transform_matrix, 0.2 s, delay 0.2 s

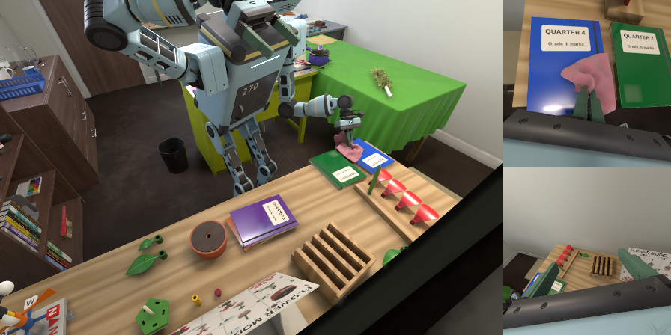R 458 -281 627, 86 12 -50, 17 -98 6, 110. L 486 275 42, 51 -32 -80, -52 -86 1, 3. Base. Camera 819 -727 796, -53 49 -69, 71 71 -4
right matrix: 0.482 0.169 0.860 0.458 0.138 -0.984 0.117 -0.281 0.865 0.062 -0.497 0.627; gripper: 0.110
left matrix: 0.685 -0.517 0.513 0.486 -0.404 -0.856 -0.323 0.275 0.606 0.015 -0.795 0.042; gripper: 0.003
base: 0.000 0.000 0.000

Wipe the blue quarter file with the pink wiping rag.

right matrix: 0.482 0.169 0.860 0.458 0.138 -0.984 0.117 -0.281 0.865 0.062 -0.497 0.628
left matrix: 0.673 -0.545 0.500 0.493 -0.496 -0.834 -0.242 0.257 0.549 -0.086 -0.832 0.119; gripper: 0.000
